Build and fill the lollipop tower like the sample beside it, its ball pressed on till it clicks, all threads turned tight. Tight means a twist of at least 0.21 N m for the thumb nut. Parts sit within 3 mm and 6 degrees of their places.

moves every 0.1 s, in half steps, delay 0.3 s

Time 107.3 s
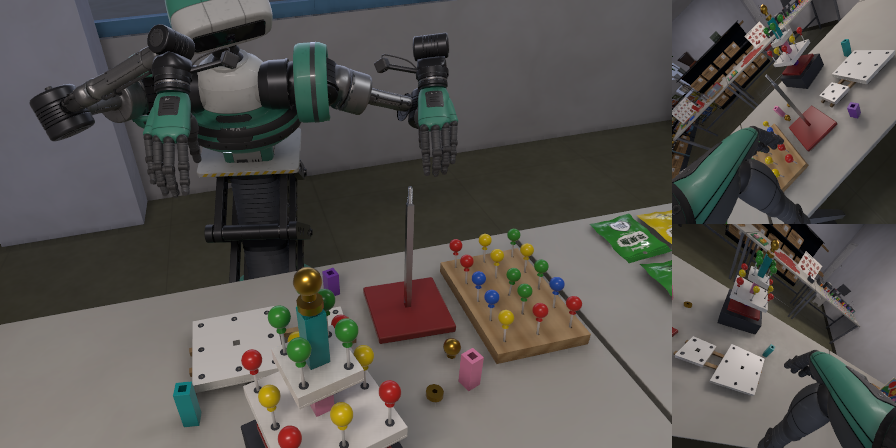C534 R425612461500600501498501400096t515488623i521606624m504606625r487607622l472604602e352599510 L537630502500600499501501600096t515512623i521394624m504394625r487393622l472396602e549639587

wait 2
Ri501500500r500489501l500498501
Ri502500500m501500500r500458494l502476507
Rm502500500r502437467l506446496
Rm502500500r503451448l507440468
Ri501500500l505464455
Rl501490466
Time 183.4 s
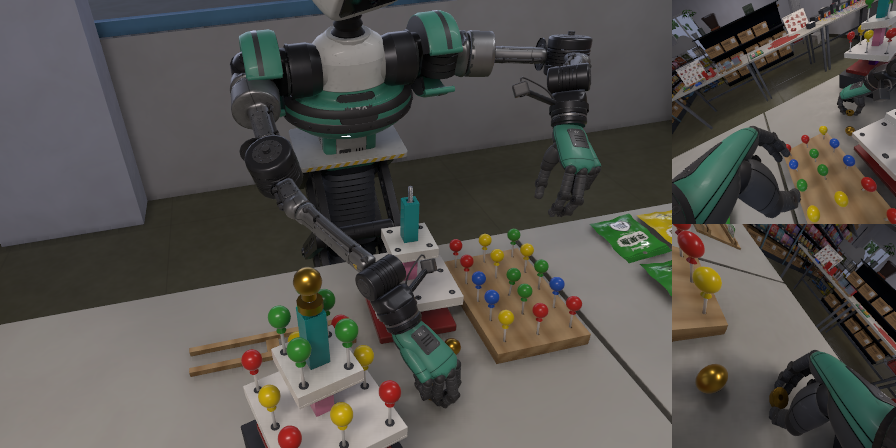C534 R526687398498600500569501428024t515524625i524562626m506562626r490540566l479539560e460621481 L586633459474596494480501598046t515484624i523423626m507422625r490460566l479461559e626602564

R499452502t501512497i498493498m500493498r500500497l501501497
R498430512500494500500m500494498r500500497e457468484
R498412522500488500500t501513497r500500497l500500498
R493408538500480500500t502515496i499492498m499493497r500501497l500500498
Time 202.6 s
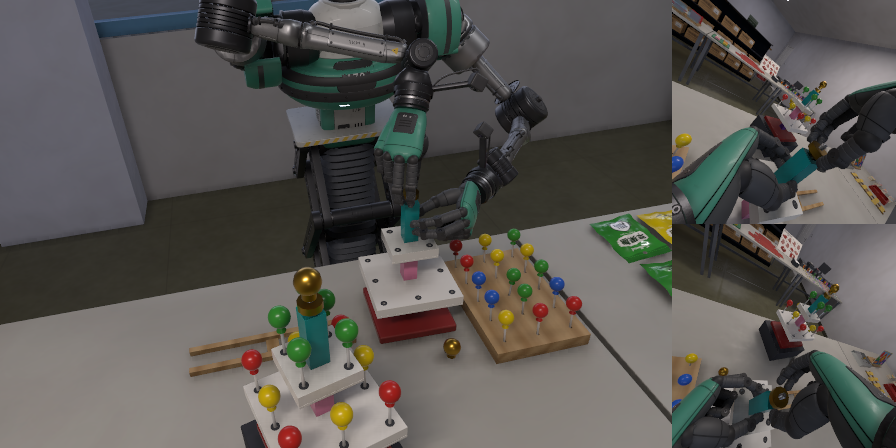C534 R520620448498600500473500404034t515521625i523570626m506570625r490542560l478540554e445554486 L525635449404521483483500599021t515472624i524437626m507436625r490458556l478458551e602633558

R500498500502402497500l500500502
R500498497501410498500l500500502e460536502
R500500497501412498500
R501500498501412498500l501499501e498564486
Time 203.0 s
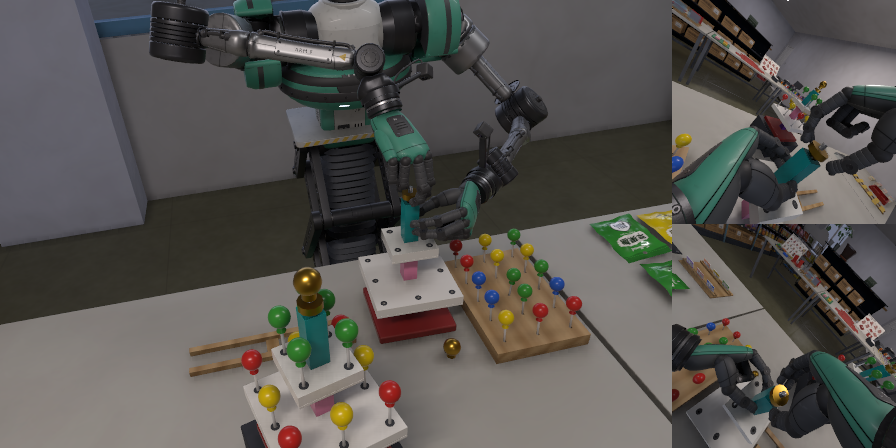C534 R520621449497600500554502416034t515522625i523571626m506571625r490540565l479540557e425559486 L525635449404521483483500599021t515472624i524437626m507436625r490458556l478458551e602633558

R501500498501412498500e516582480
R498500499503404500500
R500502500503396500500
R502500501501392498500
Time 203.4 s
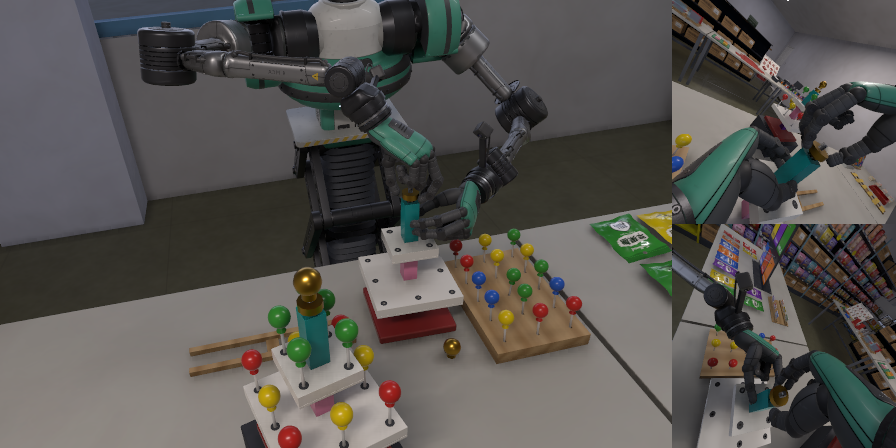C534 R520620449498600500595502469033t515522625i523571626m506571625r490540566l479539559e420569485 L525635449404521483483500599021t515472624i524437626m507436625r490458556l478458551e602633558

R500500503500392500500e604510485
R500500503500410500500
R502498501500436500500 Lt501479493i498514495m499508497r500499500
R500500500500466500500
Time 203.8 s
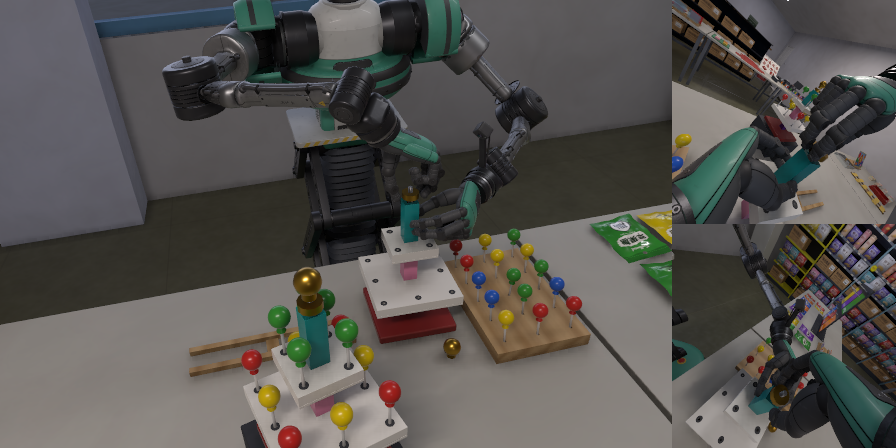C534 R520620449499600501590501544033t515522625i523571626m506571625r490540566l479539560e433581481 L525635449404521483483500599021t515472624i524437626m507436625r490458556l478458551e602633558

hold
R499500502499498502500
hold
R500498500t500504500i500496500m500497500
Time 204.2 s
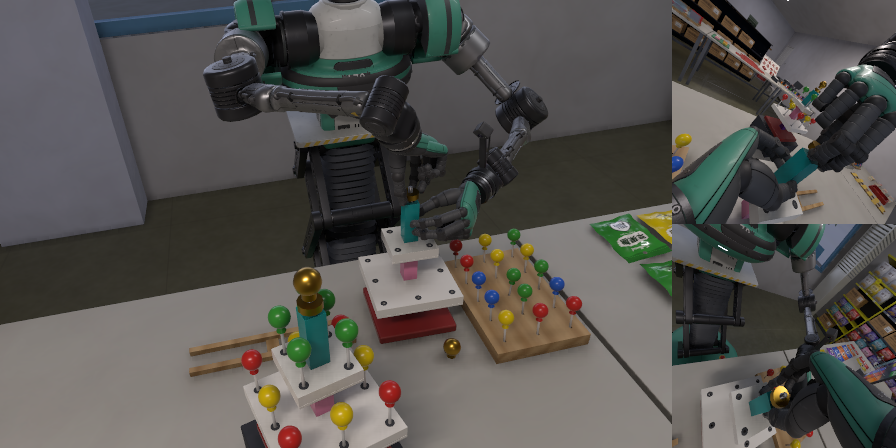C534 R521620449499600502559499581033t515522625i523571626m506571625r490540566l479539560e449581480 L525635449404521483483500599020t515472624i524437626m506436625r490457556l478458551e602633558

R500498500499502502500t500506500i500494500m500495500
R500500500m500495500
R500500500500502500500t500507499i500496499m500497499
R500500500500504500500t502523492i499489496m499490496r500500498l500500498
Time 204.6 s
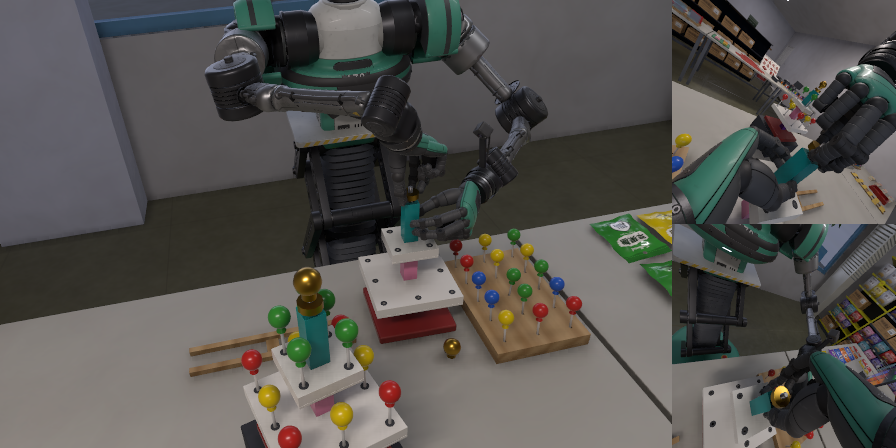C534 R520620449499600501557499582032t515523625i523570626m506570625r490540566l479539560e449581480 L525635449404521483483500599020t515472624i524437626m506436625r490457556l478458551e602633558

R500500500500516500500t504537483i498482493m499483492r500500497
R500500503500532500500t504534485m499485493r500500497l501500497e460498499
R500498503498562499500i497482494m500485494r500500497
R500498500498590499500t505530488i497483495m500486495r500500497l501501497e401494508
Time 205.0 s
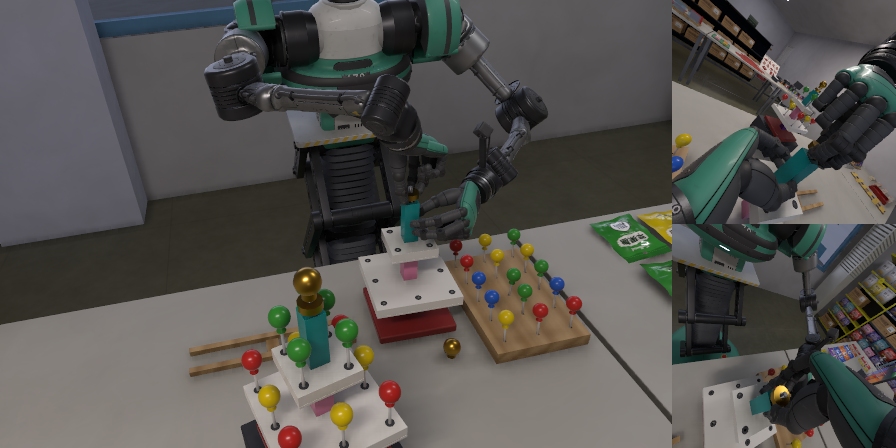C534 R520620449498600501559500581022t515528624i524565625m506566625r490540565l479539559e449581480 L525635449404521483483500599020t515472624i524437626m506436625r490457556l478458551e602633558

R500498500500604500500t505525491i497486496m500489496r500500497
R500500500501604498500t504519494i498489497m499492497r500500497l500500498
R500500500500600497500t503514496i498492498m500494498r500501497l500500498e435462520
R500500500498594499500t502509498i498494498m500497499l500500498
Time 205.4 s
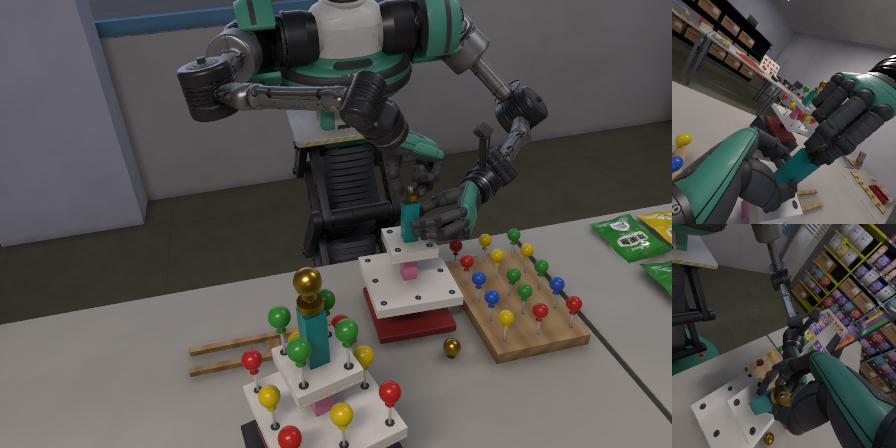C534 R520620449498600501588501548020t514530624i525565625m506565625r490540561l479539556e434580481 L525635449404521483483500599020t515472624i524437626m506436625r490457556l478458551e602633558

R500500500500592500500t501506499i499495499m500498500r500501498l500501498
R500500500501592498500t501505499i499496499m500499500r499501499
R498500499500596500500t501508498i499494498m500498499r499502499l500501500e517472498
R500500497500602500500m500497499l500501500
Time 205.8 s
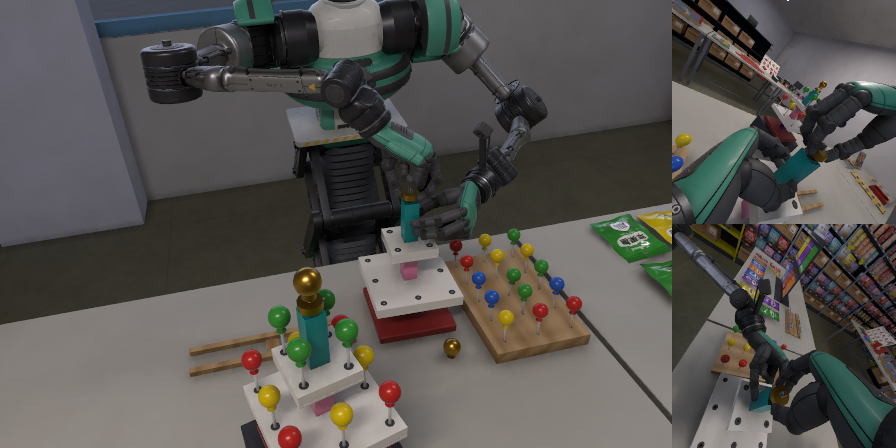C534 R520621449498600501598502483021t516529624i524565626m506565625r490541558l479540553e420573485 L525635449404521483483500599020t515472624i524437626m506436625r490457556l478458551e602633558

R500498497500606500500t501511497i499492498m500495498
R500498497500606500500t501517495i498490497m500493497
R500498497500606500500t502524492i498487496m499491496
R498498499500606500500m499492497l500500499e598478496
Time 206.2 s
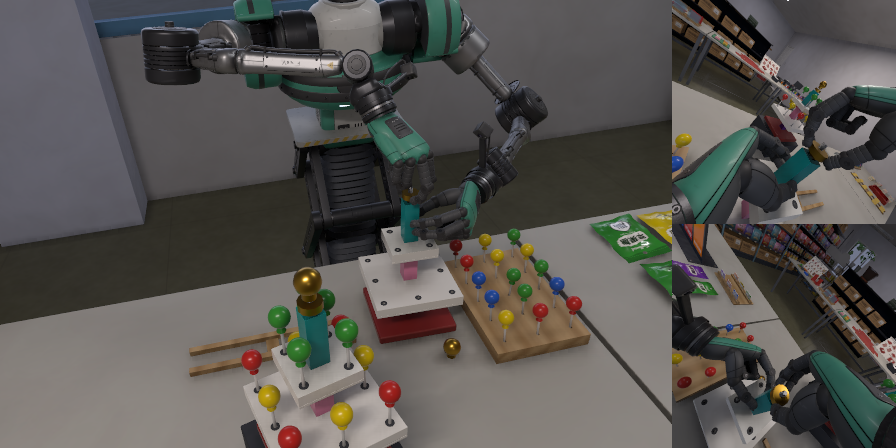C534 R520621449499600501555502417022t516528624i524565625m506565625r490543557l478541552e423566485 L525635449404521483483500599020t515472624i524437626m506436625r490457556l478458551e602633558

R500498497499606502500m500494498r500500499e603480502
R500498497499606502500t502522493i498489497
R498500499500606500500t502520494i498491498m500496499e592504509
R498500499502606501500t503516495i498493498m500498499e593492521
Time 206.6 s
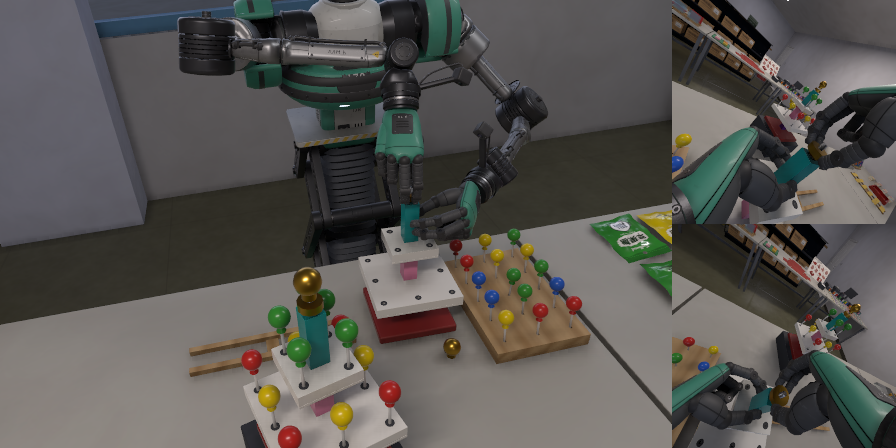C534 R520621449499600501489501401021t515528624i524564625m506563624r490543557l478541552e441562483 L525635449404521483483500599020t515472624i524437626m506436625r490457556l478458551e602633558

R498500499502596501500t503512497i499495499m500499500e581494523
R498500499500574500500t503509498i499497499m500501500
R496498499501548498500t503508498
R496498499501522498500t503507499i499498499m500501500r500500501l501500501
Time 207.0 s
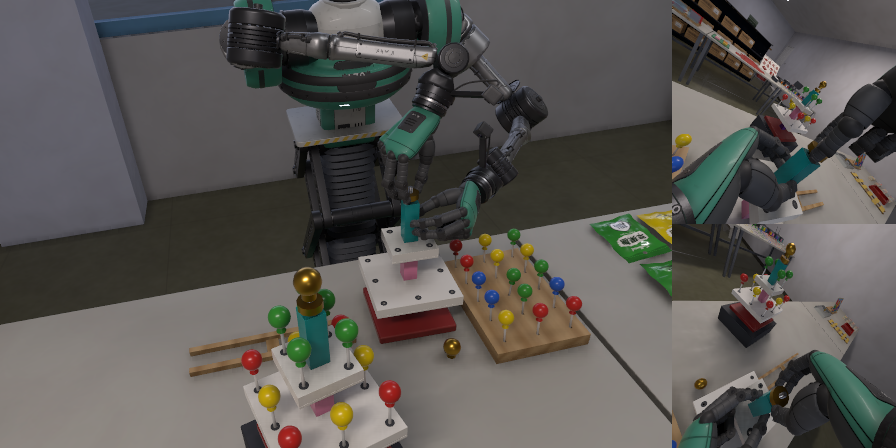C534 R520620449498600500416498446021t514527624i524564625m506563624r490543556l478541551e462561485 L525635449404521483483500599020t515472624i524437626m506436625r490457556l478458551e602632558

Rt503508498i499497499r500500502l501500502
R498500499501502498500t503514497i499496499m500497499
Rt503521494i499493498m500494498
Rt504524492i499491497m500492497r500500499l500500499 Lt500479494i497515495
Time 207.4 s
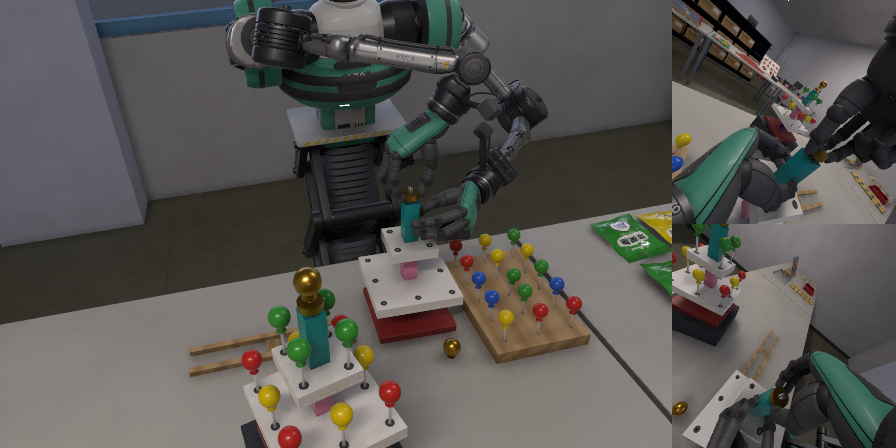C534 R520619449498600499402498481024t514526625i523564625m506565625r490543556l478541551e470563487 L525635449404521483483500599020t515472624i524437626m506436625r490457556l478458551e602633558

Rt502513497i500495499m500497499r500500499l500500499
Rt501500500i500499500m500501500r500500499l501500500e502494501
R498500499501488498500t500498500i500501500m500502500r500500501l500500501
R498500499501462498500t500498500i500502500m500503500
